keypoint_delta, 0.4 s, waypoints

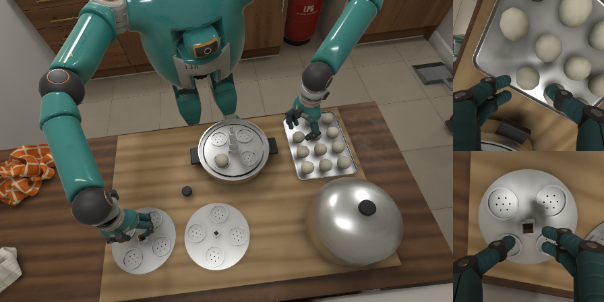R -297 723 169, 0 100 0, 92 0 40, 35, tips 0 -26 145, 12 26 147, -12 25 146. L 191 734 492, 0 100 0, 58 0 -81, 46, tips 0 32 145, 12 -31 147, -12 -31 147. Base. Camera 805, -6 86 50, 100 7 0

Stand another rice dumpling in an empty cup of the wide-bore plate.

R500500500504500501496500498t500500500i500500500m500500500 L500532500494500508506500491t500495500i500505500m500505500
